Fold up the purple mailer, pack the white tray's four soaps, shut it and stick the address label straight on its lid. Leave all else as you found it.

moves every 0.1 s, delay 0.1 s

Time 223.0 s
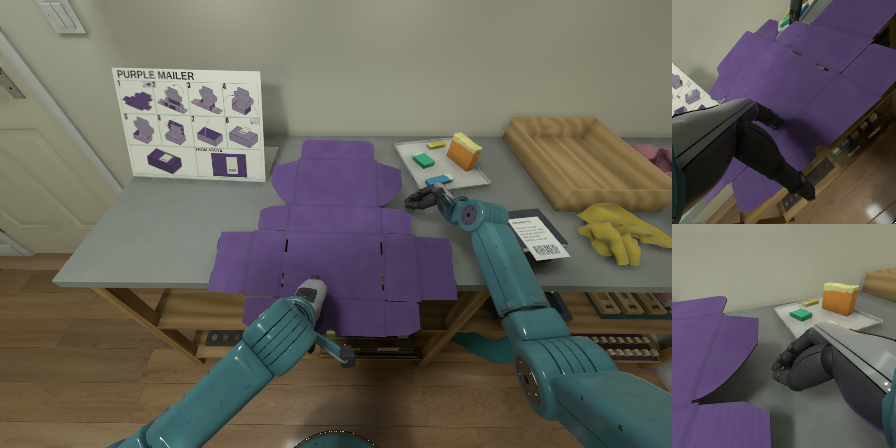C549 R551631383434567533545500589000t514542623i522551625m504551625e576602273 L492636307500600501488501401096t515512623i521394624m504394626e433615242 E500549

R492503502503499506500e503499499
R485506503506499512500e504499499 Lm500498500
R482508504507500513500
R481506503506501512500
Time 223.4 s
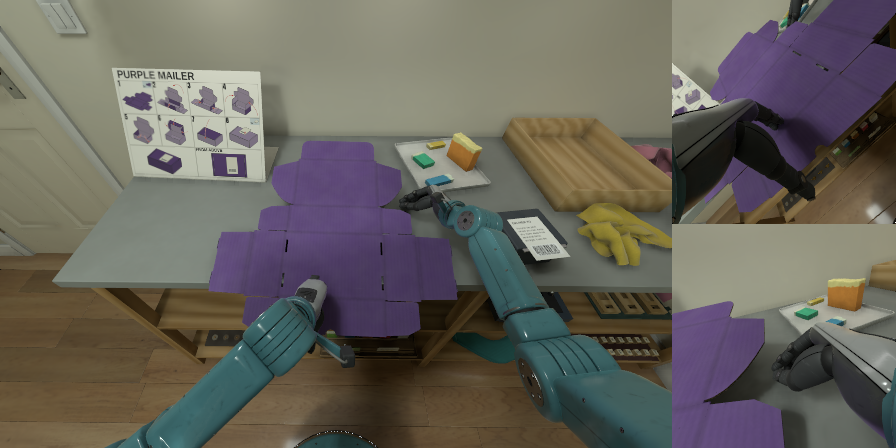C548 R547632384427558536544500590000t514542623i522551625m504551625e577602273 L492636307500600501488501401096t515512623i521394624m504394626e433615242 E500549

R477504503504500508500
R476502503502500505500
R474500503501500503500
R473500503501500503500 L500501500
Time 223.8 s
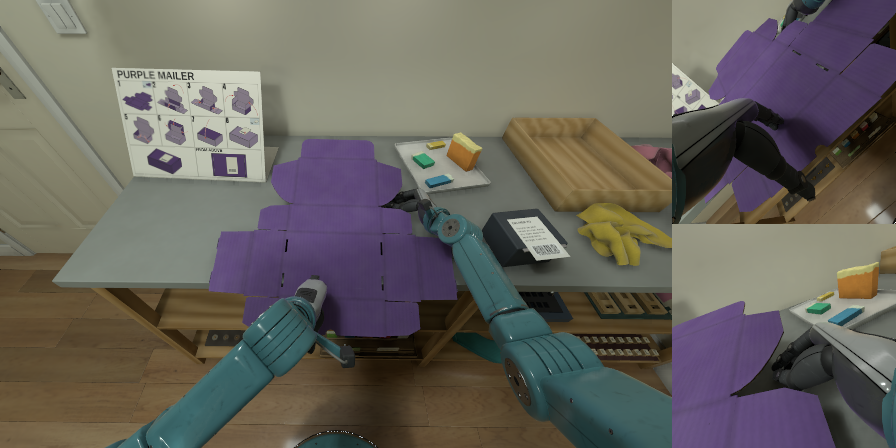C549 R537633385422548539545500589000t514542623i522551625m504551625e573602273 L492636307500600501488501401096t515512623i521394624m504394626e433615242 E500549

R473501503501500502500 L500493502m500498499
R474501502501500502500 L500485506
R484500501 L503483516
R494500501501500501500t502513495i499491496m500497498 L506487526m500501500
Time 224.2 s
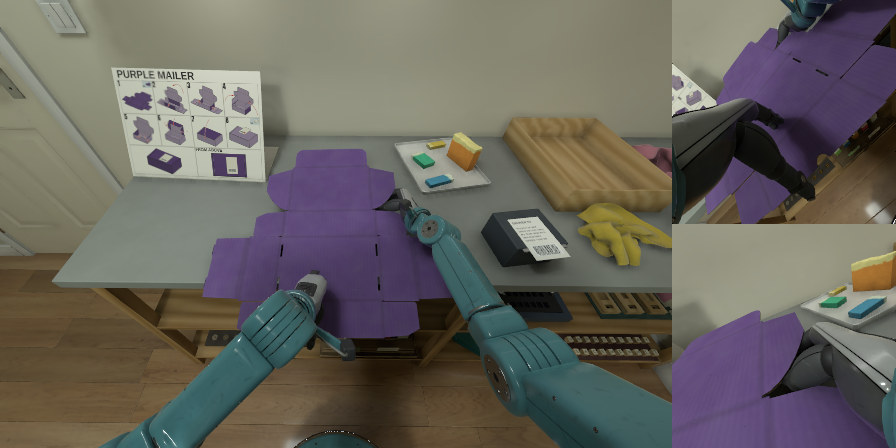C549 R527633386420545540544500590000t514542623i522551625m504551625e566602274 L492632308500600500488500401096t515512623i521394624m504392625e434615244 E500549

R500500501t502517494i498488495m500495498 L507497532e508493528
R501498499 L507507530e498491530
R499488496501494503500 L503514519498500500500e491491524
R497479492502487505500t504515494i499488495 L501515508496500500500e490493516
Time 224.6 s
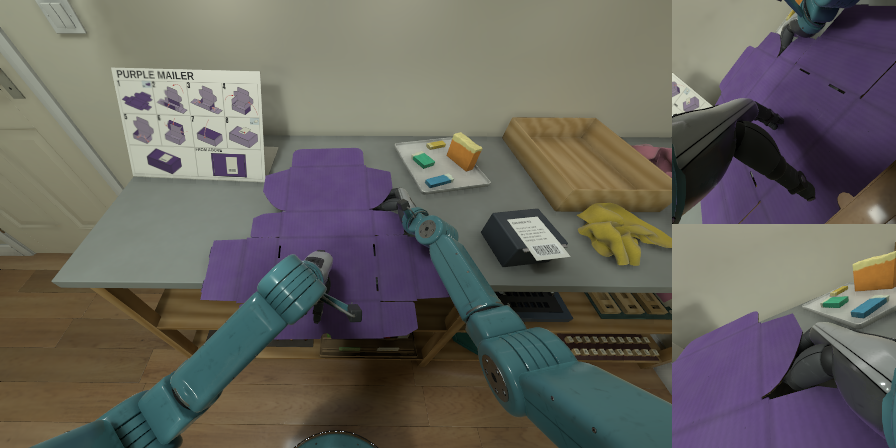C549 R526632386419544539544500590000t513545623i521551625m504550625e565602274 L495632320500600499488499401096t515512623i521394624m504394625e437612255 E500549

R498475491502483506500t504517493i499486494m501496497 L500512501e493496507
R498476492501482505500t505521491i498484493m501494497 Lm501497501
R498477492501481503500t505524489i497482492m501493496 Lm501496502
R499477491501481502500t506526486i496481490m501491495
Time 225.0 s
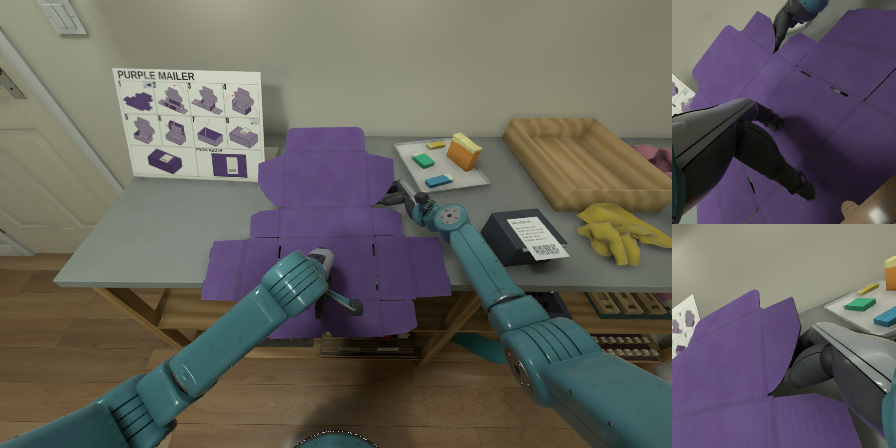C548 R524623381409537520521500598000t513547622i523547624m504551625e573599277 L495633322500600500488500401096t515512623i521394624m503397624e435610260 E500549

R497479489500481501500t506528484i496483490m501489494 Lm502494502
R496481488500481499500t507529482i496481488m501488493 Lm502493502
R495482485499481497500t508529482i497480488m501487493 Lm502492502
R495483483499482496500t508529482 L499512498
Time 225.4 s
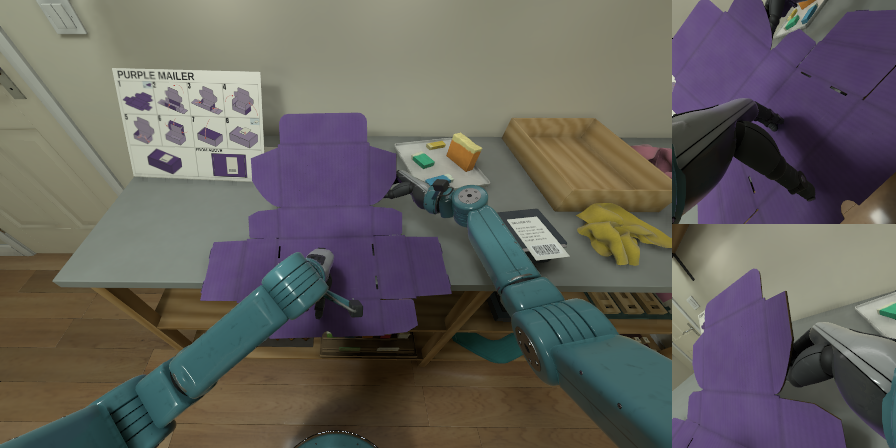C548 R523614375407536495494499600000t512550621i521544623m502551625e576595282 L495633322500600501489501401096t515512623i521394624m503396625e434610260 E500549

R495485479500482495500 L499511498m503493501
R495487474501483495500 Lm503494500
R496491466501485496500t507526485i498483490m502488494
R497495459500488497500t506519490i498487493m501491495e520510482
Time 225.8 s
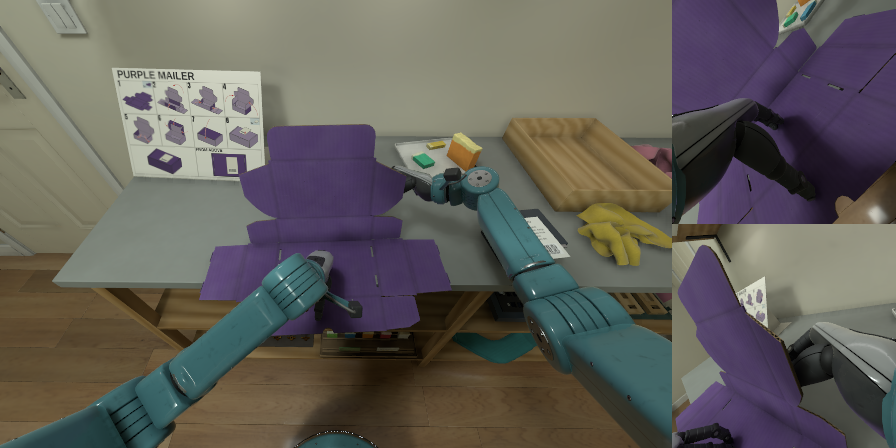C548 R521608364414542473470499595000t512551621i521544623m503552625e580591284 L495634321500600499489499401096t515512623i521394624m504393626e434610259 E500549

R497503454500492498500t505513494i499492496m500493496
R498511452t505515493i498490495m499491495
R499519453t505519491i497488494m501490495 Lm502497500
R499523458499499501500t504517491i496490495m501491495
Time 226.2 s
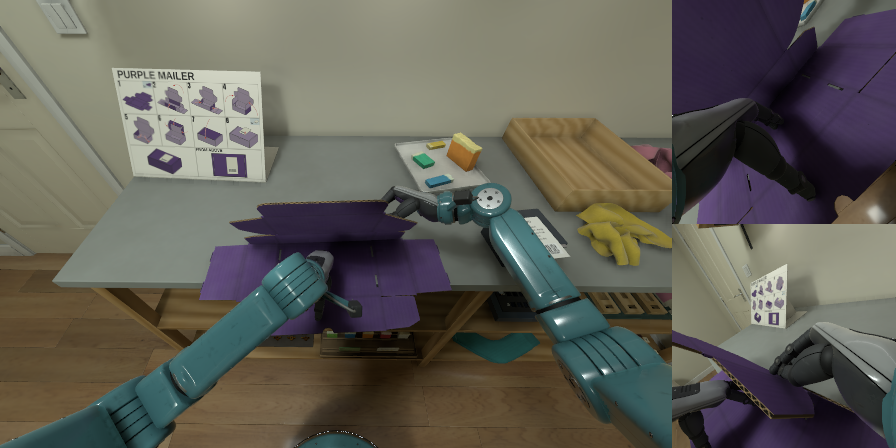C548 R521610345418545466461499592000t514551621i523543623m504552625e588598273 L495634321500600499489499401096t515512623i521394624m504392626e434610259 E500549

R499518474t504512494i496493496m501492496 Lm502498500
R499509489t504507497i498495497m501493497 Lm502499500
Rt504502500i500497499m501494498
Rt505496502i503501501m500496499 Lm502501500
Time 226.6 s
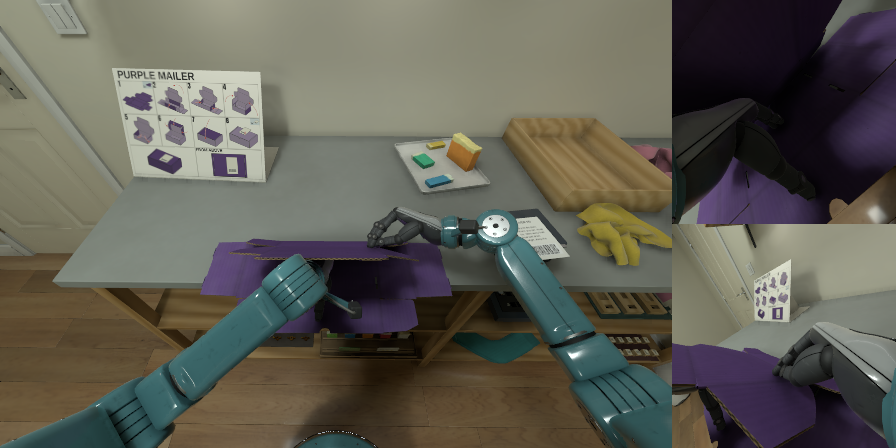C548 R521614336417544466462498592000t511551621i519545623m504555626e592602263 L495634321500600499489499401096t515512623i521394624m505390625e434610259 E500549

Rt503494501i502502501 Lm501502501
Rm500497500 Lm501503501
Rt502495501i501502501 Lm501504501
Rt501495501
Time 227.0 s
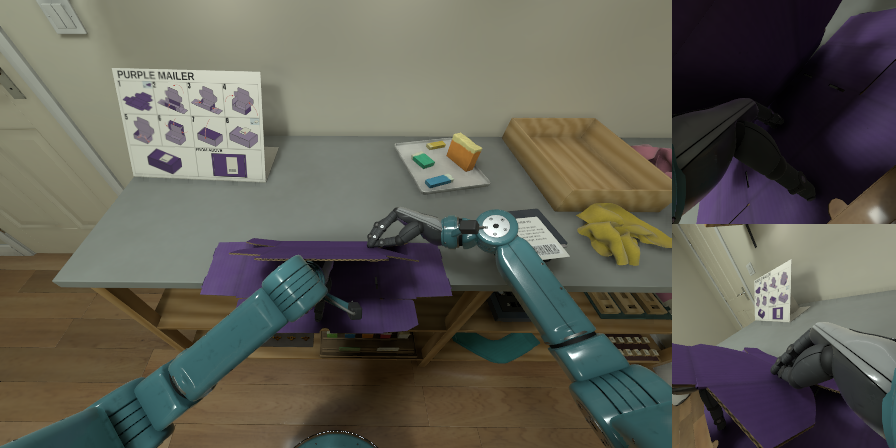C548 R521614336417544466461498592000t512549620i522545624m504555626e592602263 L495635321500600500489500401096t515512623i521394624m505390624e434610259 E500549

Ri501503501 Lm501505502
Ri501503501 Lm501506502
Ri502503501
Rt500496501 Lm501507502
Lm501508502
Ri502504501
Rt500496501 Lm501509502
hold
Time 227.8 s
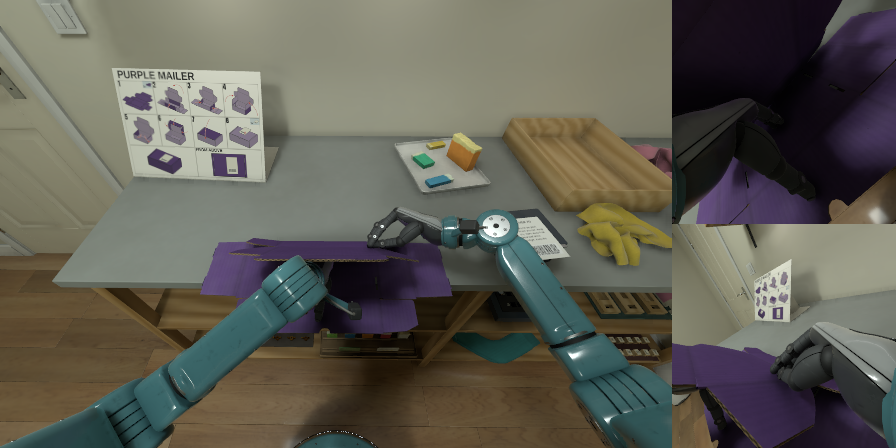C548 R521614336417544466461498592000t512548620i523546624m504555626e592602262 L495635321500600500488500401096t515512623i521394624m505391624e434610259 E500549

Lm500510503
Ri500501501
Lm500511503
Rt501501501i499498500m500496499
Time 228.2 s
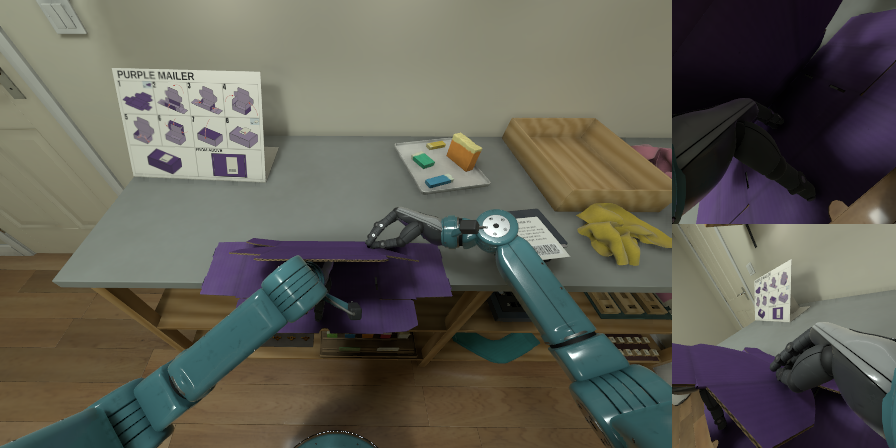C548 R521614336417544466461498592000t512546620i525550625m504555626e592602262 L495635321500600500488500401096t515512623i521394624m504391625e434610259 E500549

Ri498497499 Lm500512502
Ri498497499
Rt502502501i498497499
Rm500495499 Lm500513502
Ri498497499
hold
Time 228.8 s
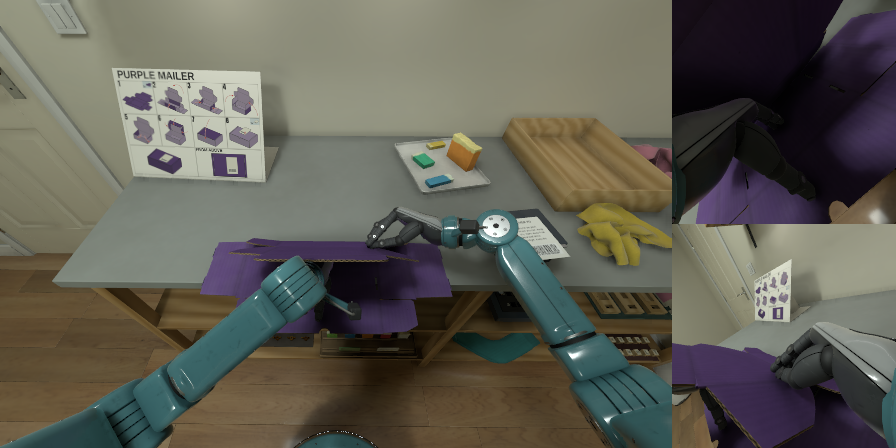C548 R521614336417544466461498592000t512547622i523549625m504555626e592602262 L495635321501600500488501401096t515512623i521394624m504392625e434610258 E500549

Rt503502500 Lm500513503
R498501507499500499500 Lm500514503
R499489525499503499500i498496498m501495498
R502481543499505500500
R506481552t504503499i499495498m501495498 Lm501512501
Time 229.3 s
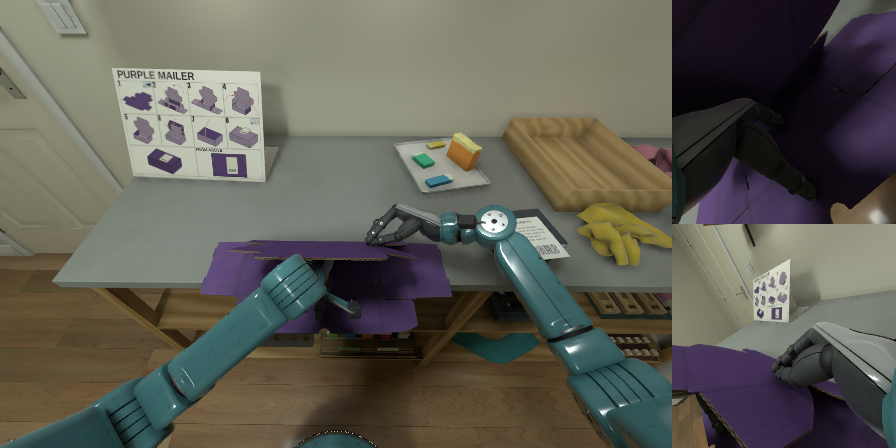C548 R521613340417545467462499593000t512546623i522549625m504553626e591601266 L495634322501600500488500401096t515512623i521394624m504394626e434610259 E500549

R507491552500504500500t504504499i499496498 Lm501511501
R507500550500507499500t504505499i499495498
R507507543500512499500t504506498i499494497m500494497 Lm500508501
R507511535500516499500t504507498
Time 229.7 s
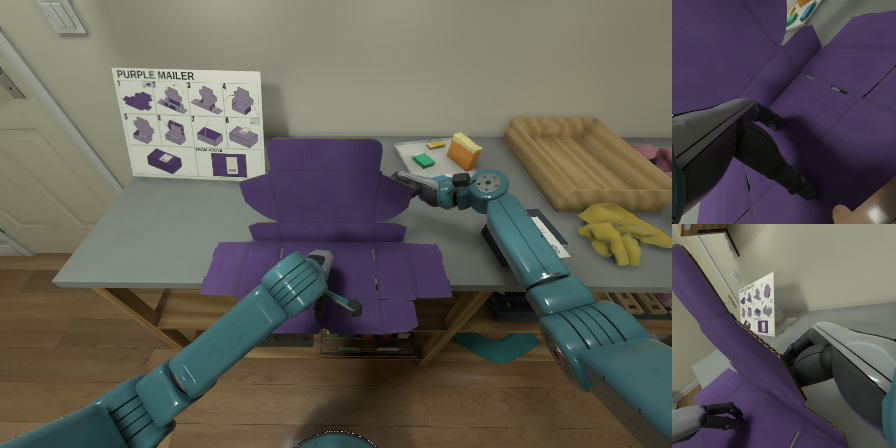C549 R523608361415544472469500595000t512547623i521550625m504553627e584592281 L495634322500600499488499401096t515512623i521394624m504397626e434610259 E500549

R517511524501518497500t504500500i500498499m500496498 Lm500507501
R535506512501519493500t503499500i500499500m500497498 Lm500506501
R545503502502515490500 L498500497498503501500
R542502496502506488500i501498500 L496487497500508501500m500505501
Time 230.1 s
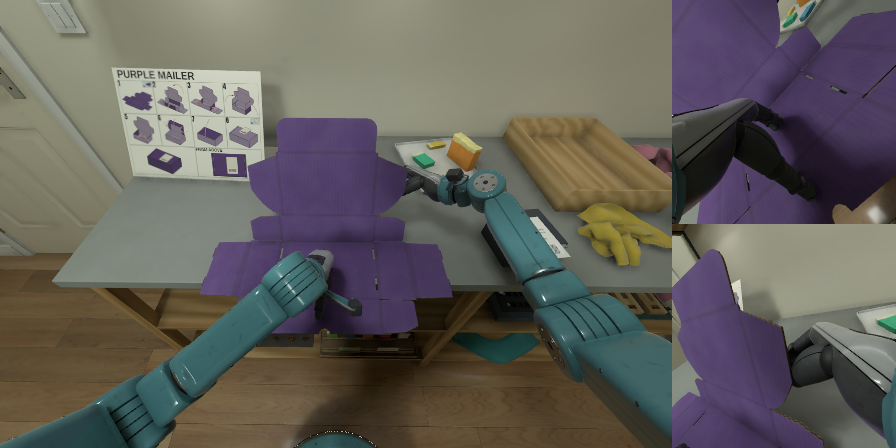C549 R531612372413548493492500600000t512546623i521551625m504553627e585593281 L495634322500600499488499401096t515512623i521394624m504396626e434610259 E500549

R534503494502498487500t502499500 L494482500501513500500
R528503492501492486500 L494488503501516499500m500495499
R524505490502489486500 L495497505500518499500m500493499
R521505488502487486500 L495500506500519500500m500493499
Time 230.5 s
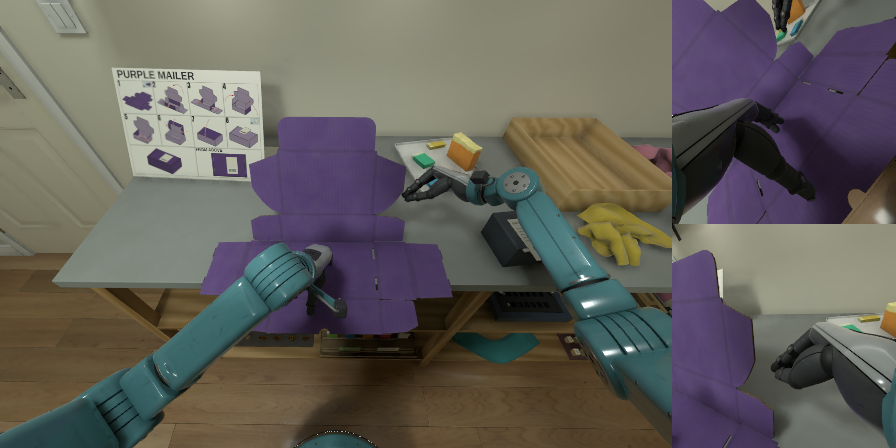C549 R547613370423564495493499600000t512545622i523550626m503553626e595590277 L493629322500600500472500404096t515512623i521394624m504401626e429608261 E500549

R516505486503486487500 L495500507500518500500
R512504483504486488500 L495500508500518499500
R505505480506485489500 L495500508499518499500
R500505477507485490500 L496500508499518500500
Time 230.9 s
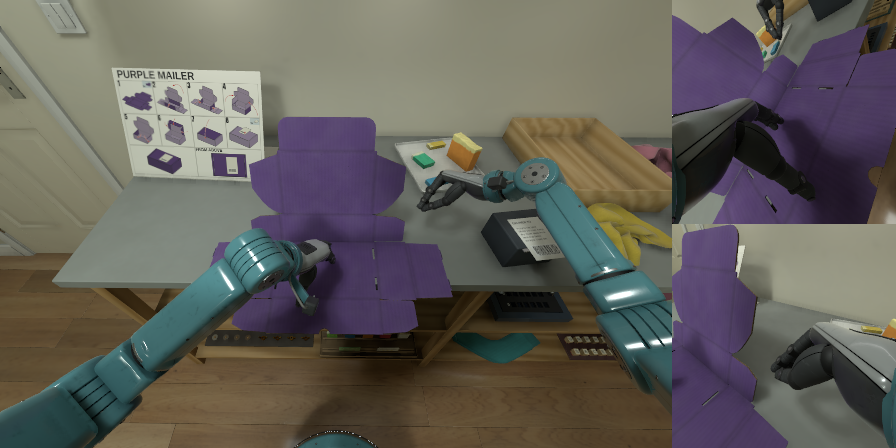C549 R554616364438577485473497596000t512545622i523550625m503553626e599587277 L491629325500600501447500415096t515512623i521394624m504394625e422605265 E500549

R497505474507485492500i500500499e512501488 L497501509500519500500
R496504474507484492500e513500487 L497501509500519500500
R495505473507484492500 L497500510500518500500
R494505473508484493500 L497500510500518499500
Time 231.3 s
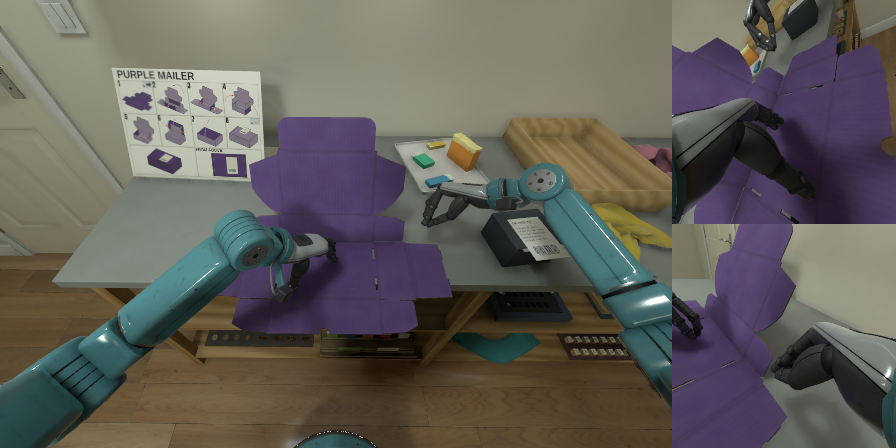C549 R554618353453587482452492587000t512545623i522548625m503553626e604587272 L489629328500600500426500433096t515512623i521394624m504394625e417600270 E500549

R494505473508484493500 L498500511500518499500
R495505473507484492500 L498500511500518500500
R495505473507484492500t501500499 L499500512500518500500
R495505473507484493500i501502500 L500501512500518500500
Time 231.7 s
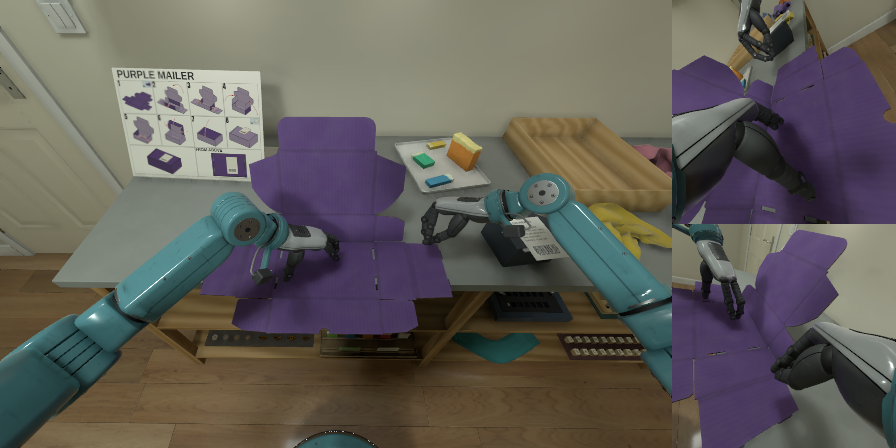C549 R553620342468593484432489573000t512544623i522548625m503552626e608588267 L488629333500600500411500454096t515512623i521394624m504394625e415595275 E500549

R493505471508484493500i501503501 L501501512500518500500
R490506469509485493500 L501500512500518500500
R484507466510486494500 L501502511500518499500
R477507462512488494500t501500500 L502506510501516499500
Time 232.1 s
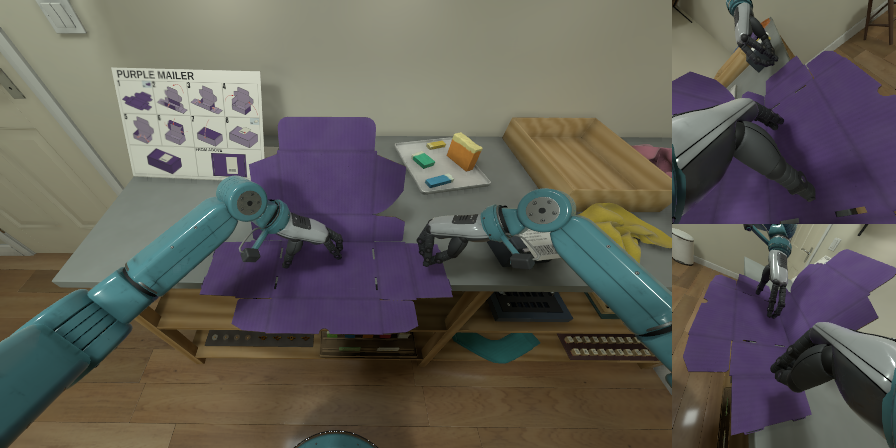C549 R550623330481598490417490554000t512544622i523548625m504552626e612588261 L488629338500600500402500479096t515512623i521394624m504394625e419591282 E500549

R471508458513489495500 L502513508501512500500
R468509455514489496500 L501519504
R467509454515490497500 L500518501
R466509454515490497500
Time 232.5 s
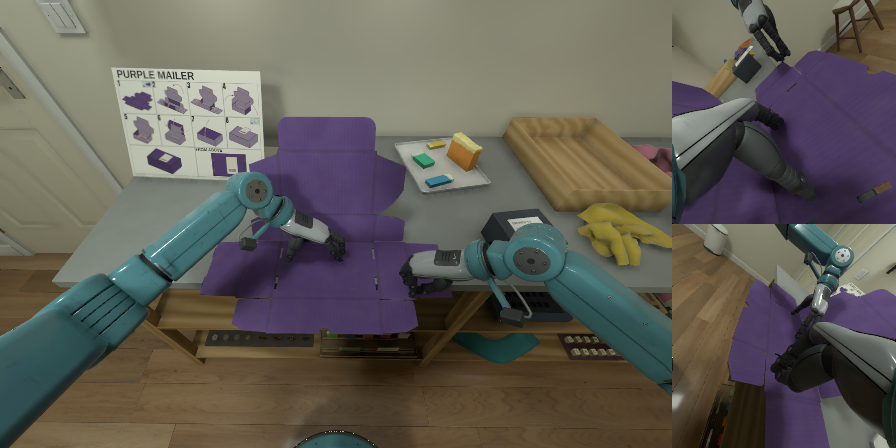C549 R539626313490599506408488537000t512544622i523549625m504552626e615590252 L489634341501600500400501496096t515512623i521394624m504394625e424589285 E500549

R468512458515490496500 L499507499
R472516465515492496500
R479522475516496497500m501498499
R486530487518499497500
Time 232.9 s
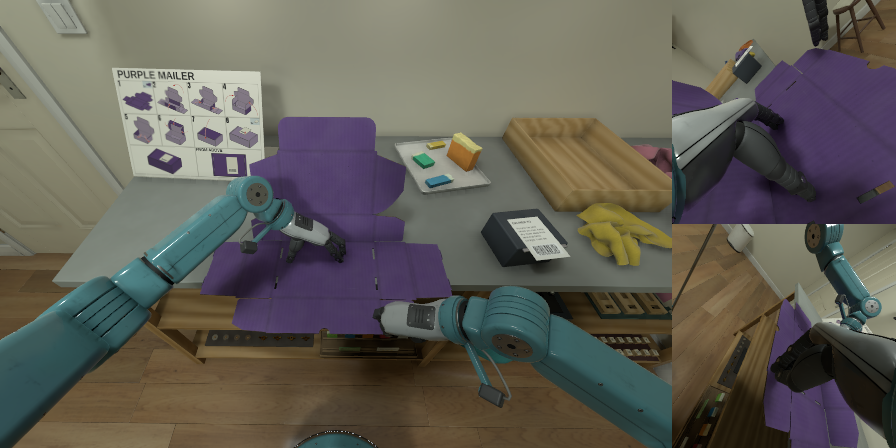C548 R526631297493596527403487522000t512544622i523549625m504552626e612596241 L490635342503600501400503496096t515513623i521394624m505394625e424589285 E500549

R490536494519501496500i500501500 Lm499499501
R491538496519501496500
R492536498518501496500t501501500 Lt500499500
R493534501517501496500
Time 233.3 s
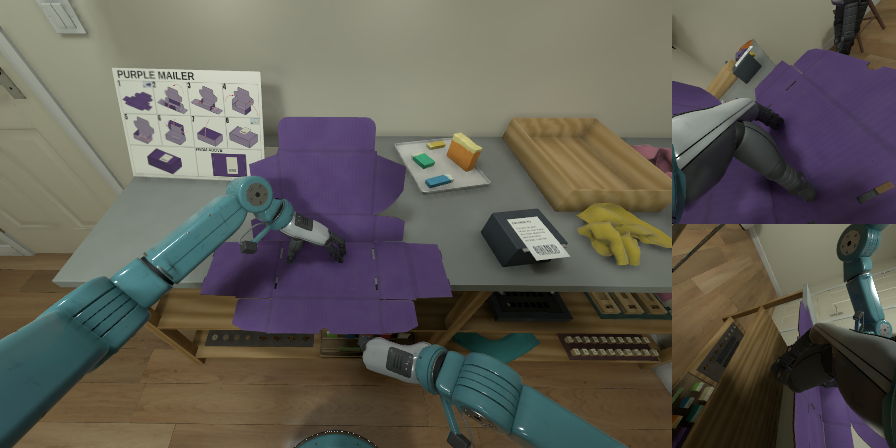C548 R521644294497586551403486518000t512543622i522548625m504552625e606602226 L489635342503600501400503496096t515513623i521394624m505394625e424589285 E500549

R495525510513501497500t501501500
R498513523i501503501
R501504526
R501500516500500500500 Lm499499501
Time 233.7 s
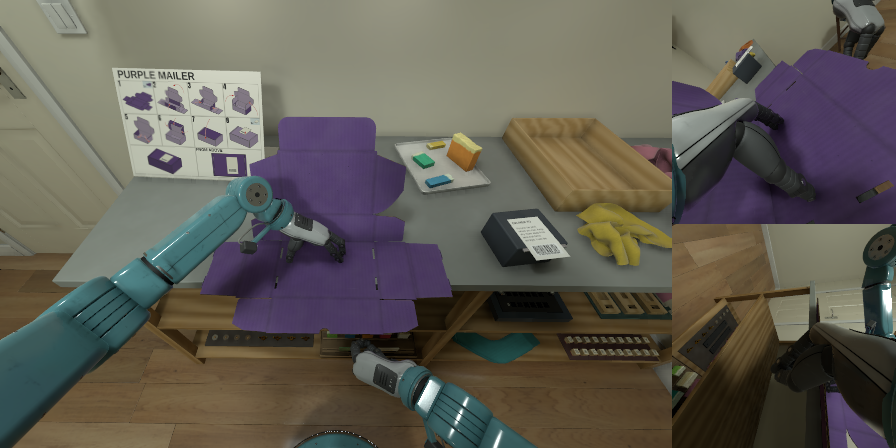C548 R519654298501575566402487517000t512543622i522548625m504552625e598607221 L489635342503600501400503496096t515513623i521394624m504394625e424589285 E500549

Lt500498501
hold
Lm498499500
hold
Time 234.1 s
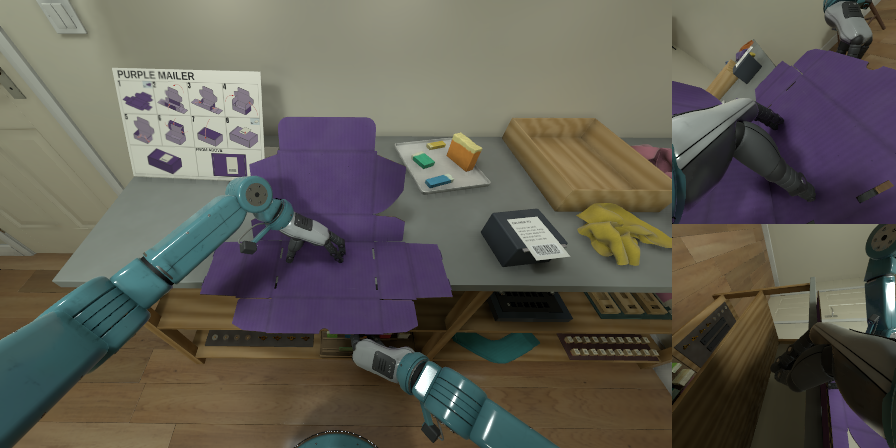C548 R519654302501575566402487517000t512543622i523549625m504552625e598607224 L489635342503600501400503496096t515512623i521394624m504394626e424589285 E500549

hold
hold
R501501501
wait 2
Lt501498500
Lm499498501
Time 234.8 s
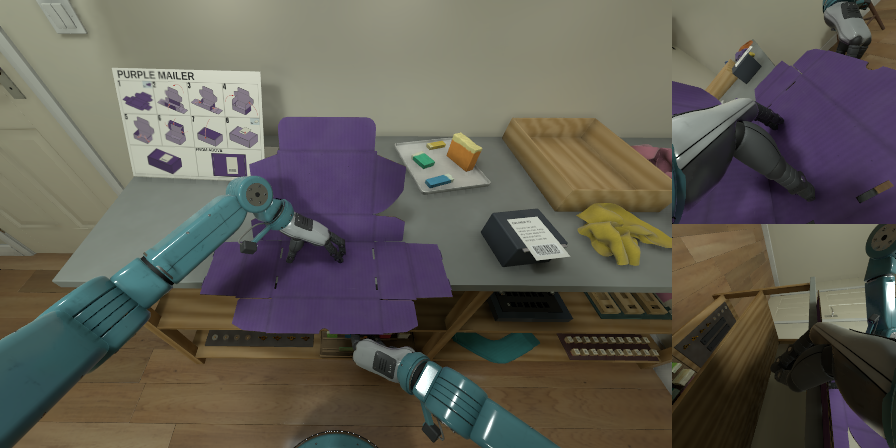C548 R520654302501575566402487517000t512543622i523549625m504552625e598607224 L489635341503600501400503497096t515512623i521394624m504394625e424589285 E500549

R499497500
R494483498496499503500i500501500
R490467496492498507500
R494460497489498510500
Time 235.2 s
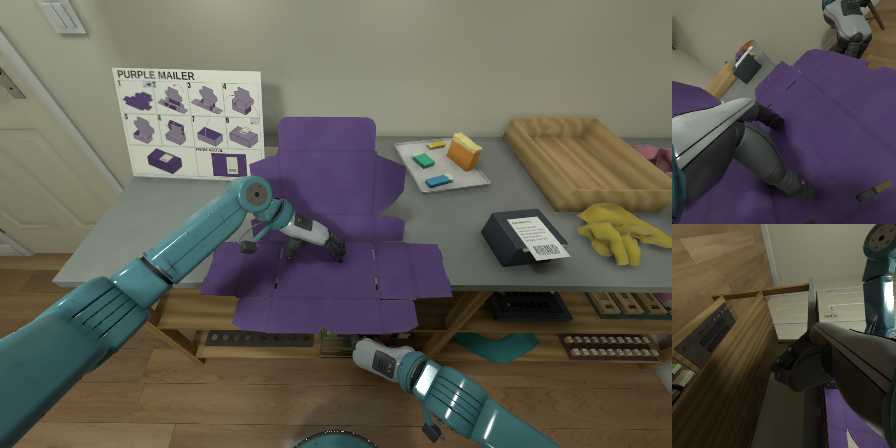C548 R519651301500576564402486517000t512543622i523549625m504552625e599607225 L489635342503600501400503497096t515512623i521394624m504393625e424589285 E500549

R499460500487500511500 Lt501498500m499500500
R501463505485501512500
R501467510485502512500 Lt500496500
R502472515485503512500 Lt501495501m502502501
